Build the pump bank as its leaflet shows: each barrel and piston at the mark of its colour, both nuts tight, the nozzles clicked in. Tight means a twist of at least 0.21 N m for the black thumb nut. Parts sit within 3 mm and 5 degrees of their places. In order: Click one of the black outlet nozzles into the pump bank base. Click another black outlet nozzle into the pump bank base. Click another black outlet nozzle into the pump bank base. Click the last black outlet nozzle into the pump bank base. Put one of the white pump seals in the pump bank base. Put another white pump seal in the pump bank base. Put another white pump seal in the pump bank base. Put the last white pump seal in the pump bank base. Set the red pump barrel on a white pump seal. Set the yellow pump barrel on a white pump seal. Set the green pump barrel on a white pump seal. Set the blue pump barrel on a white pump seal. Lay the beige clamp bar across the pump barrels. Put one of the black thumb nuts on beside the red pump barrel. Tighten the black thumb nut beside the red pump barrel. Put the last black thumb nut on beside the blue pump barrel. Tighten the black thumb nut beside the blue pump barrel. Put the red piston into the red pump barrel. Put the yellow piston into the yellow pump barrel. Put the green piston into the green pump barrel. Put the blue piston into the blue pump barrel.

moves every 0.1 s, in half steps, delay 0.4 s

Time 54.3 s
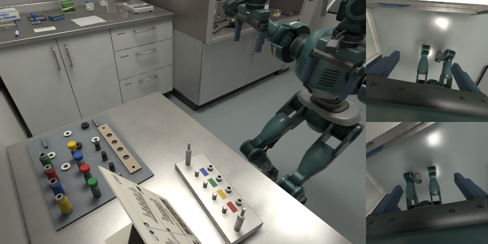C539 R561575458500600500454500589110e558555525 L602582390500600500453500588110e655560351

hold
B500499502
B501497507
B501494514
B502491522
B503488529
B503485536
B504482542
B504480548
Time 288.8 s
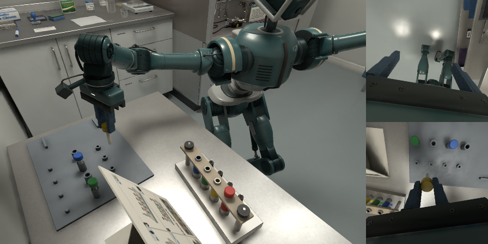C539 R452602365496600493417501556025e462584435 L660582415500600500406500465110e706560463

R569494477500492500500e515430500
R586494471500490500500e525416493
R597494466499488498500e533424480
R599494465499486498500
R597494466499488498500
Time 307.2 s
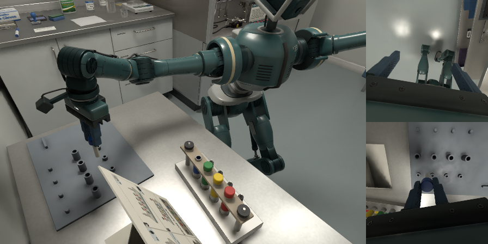C539 R444607358496600493420501560025e466587424 L660582415500600500406500465110e706560463

R601490499501484497500
R602488506499486498500
R601486513499486498500e508494488
R599488518501486497500
R599490523501486497500
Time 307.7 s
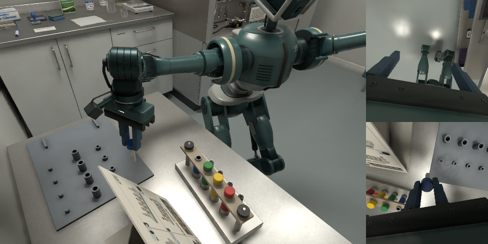C539 R471603352497600493412501548025e468583422 L660582415500600500406500465110e706560463

R593492525499488498500
R584504525500490500500
R564520519
R537532509501498497500
R517530503501498497500
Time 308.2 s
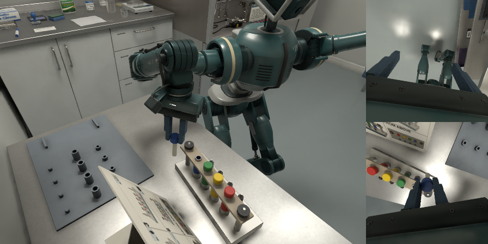C539 R498599355498600492407501536025e470580418 L660582415500600500406500465110e706560463

R505516502
hold
hold
hold
R500506500
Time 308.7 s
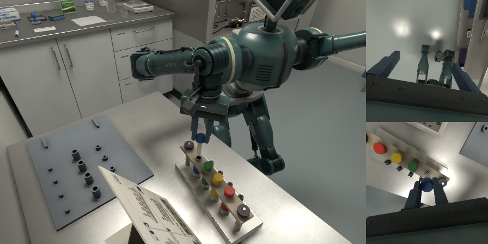C539 R513604359498600492405501531025e471579417 L660582415500600500406500465110e706560463

R500512500
R500516500
R500516500
R501524502
R501532502
R500536500
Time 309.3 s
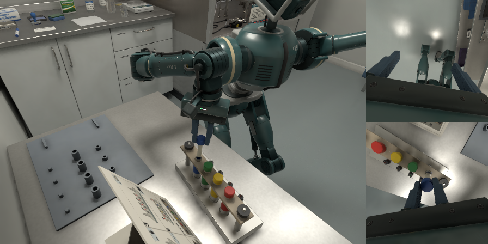C539 R513606359499600492405501531025e471580417 L660582415500600500406500465110e706560463

R500534500
R500534500499500498500
R500534500
R500526500
R500516500
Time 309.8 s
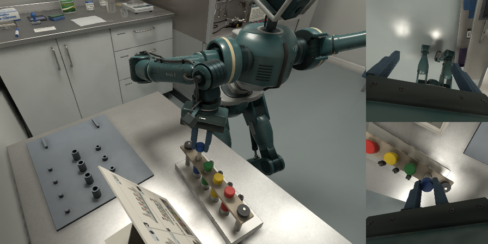C539 R513613359498600492405501531025e469582418 L660582415500600500406500465110e706560463

hold
hold
hold
R500500500500500500526
hold
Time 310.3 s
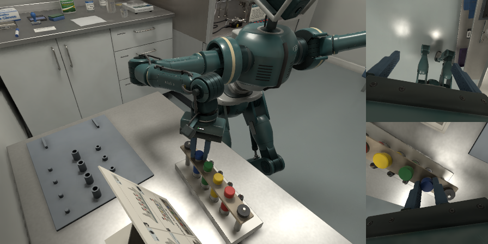C539 R513621359499600492405502531025e468585420 L660582415500600500406500465110e706560463

hold
hold
hold
hold
R500490500
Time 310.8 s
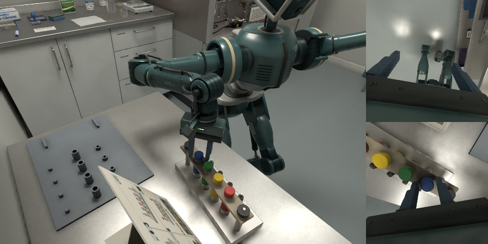C539 R513621359499600492405502531042e468585420 L660582415500600500406500465110e706560463

R500472500
R500450500
R501432502
R503422507
R506418517501500502500
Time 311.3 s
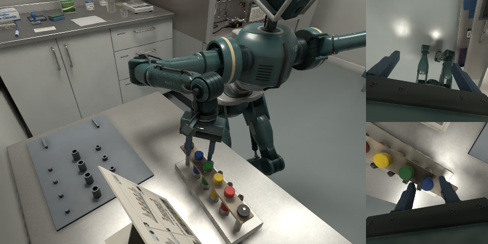C539 R513620359499600492405502531051e468585420 L660582415500600500406500465110e706560463

R506424528
R509438538
R508452541e499470516
R506464537e496466524
R504474529e498474519
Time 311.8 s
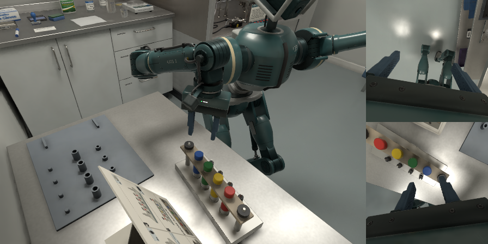C539 R514600362499600492405501531051e471578418 L660582415500600500406500465110e706560463

R502488514
R502498504
hold
hold
hold
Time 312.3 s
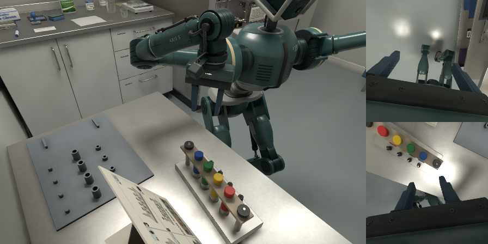C539 R516589371499600491405502531051e470571422 L660582415500600500406500465110e706560463

hold
hold
hold
hold
hold
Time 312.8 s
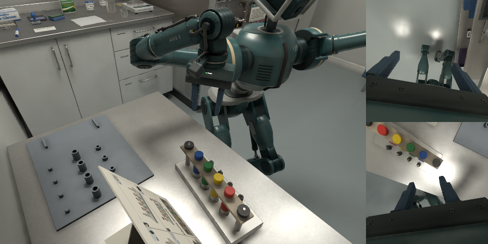C539 R516589372499600492405501531051e470570422 L660582415500600500406500465110e706560463

hold
hold
hold
hold
hold
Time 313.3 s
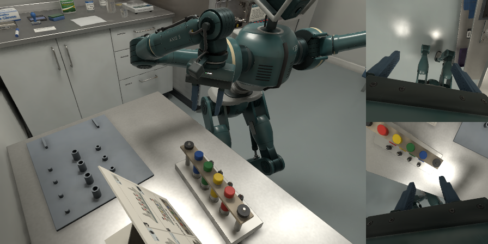C539 R516589372499600492405501531051e470570422 L660582415500600500406500465110e706560463

done
